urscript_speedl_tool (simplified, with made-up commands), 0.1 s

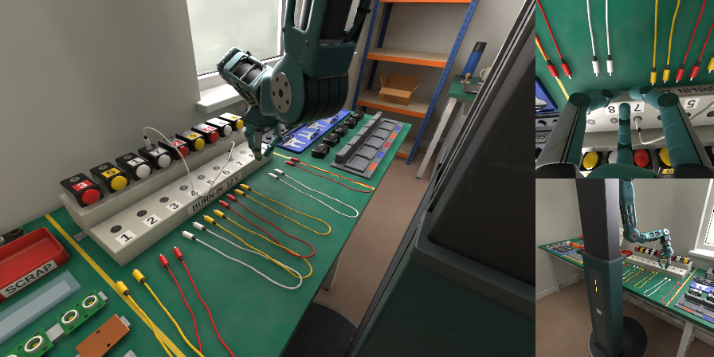R -15 348 620, -4 100 3, -94 -3 -33, 18, tips 0 -18 153, 15 9 152, -15 9 152. Base. Camera 442, 1 58 82, 100 -2 0

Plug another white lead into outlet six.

speedl(in_tool([-0.035, -0.089, 0.149, -0.03, 0.07, 0.07]), a=5)
rq_move(224)
set_thumb([0.000, 0.000, 0.000])
set_index([0.000, 0.000, 0.000])
set_middle([0.000, 0.000, 0.000])
set_base([0.000, 0.000, 0.00])
